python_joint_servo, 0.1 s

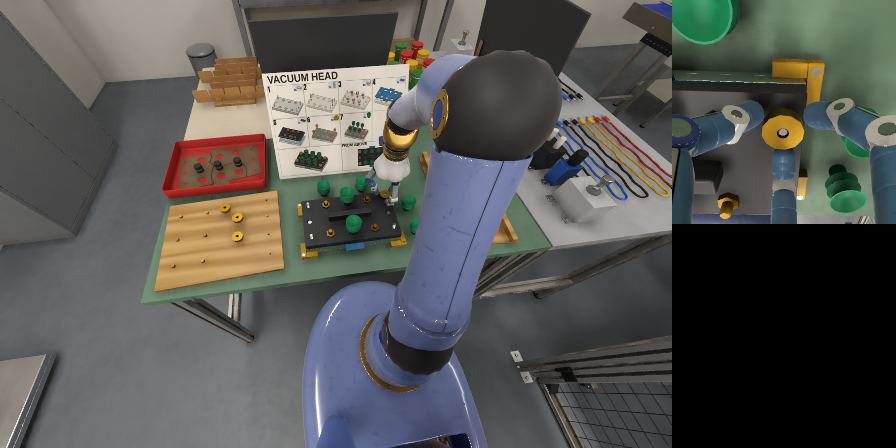R joints 10 16 0 114 -1 49 109, 454 -71 63, 0 -1 -100, -47 -88 1, 34, tips 0 -25 147, 21 13 146, -22 12 146. Torso joints 445. Base. Head -9 57. Camera 9 141 635, 53 -8 -84, -15 -99 0
arm.servo_j([0.177, 0.286, 0.004, 1.994, -0.010, 0.860, 1.895])
arm.gripper.move(0.034)
arm.move_thumb(0.000, -0.025, 0.147)
arm.move_index(0.021, 0.013, 0.146)
arm.move_middle(-0.022, 0.012, 0.146)
torso.move(0.445)
base.move(0.000, 0.000, 0.000)
head.move(-0.150, 1.001)

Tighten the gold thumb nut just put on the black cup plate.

arm.servo_j([0.265, 0.284, 0.103, 1.995, -0.045, 0.858, 1.411])
arm.gripper.move(0.035)
arm.move_index(0.022, 0.013, 0.146)
arm.move_middle(-0.022, 0.013, 0.146)
head.move(-0.149, 0.999)
